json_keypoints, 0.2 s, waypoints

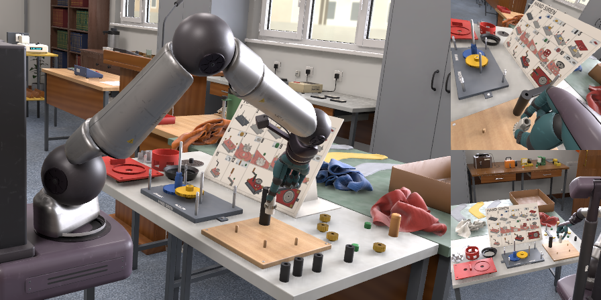R 533 -40 100, -20 23 -95, 76 65 0, 8, tips 16 28 124, 16 59 126, 6 44 65, -10 41 58, -21 40 53. Base. Camera -333 -917 489, 61 75 -23, 78 -62 8
{"arm": {"points": [556.9, -68.4, 214.4, 522.0, -49.6, 100.3, 543.3, -31.1, 100.3], "thumb": [15.8, 28.4, 124.2], "index": [15.7, 59.4, 126.0], "middle": [6.3, 43.8, 64.9], "ring": [-9.6, 41.2, 58.5], "little": [-21.3, 40.4, 53.0]}, "base": [0.0, 0.0, 0.000]}

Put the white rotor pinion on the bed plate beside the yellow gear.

{"arm": {"points": [544.8, -7.3, 232.0, 512.8, 14.3, 117.9, 527.9, 27.4, 117.9], "thumb": [15.8, 36.4, 122.2], "index": [16.9, 51.1, 123.6], "middle": [6.3, 44.8, 64.7], "ring": [-9.6, 41.4, 58.4], "little": [-21.1, 40.7, 52.6]}, "base": [-0.1, 0.2, 0.000]}
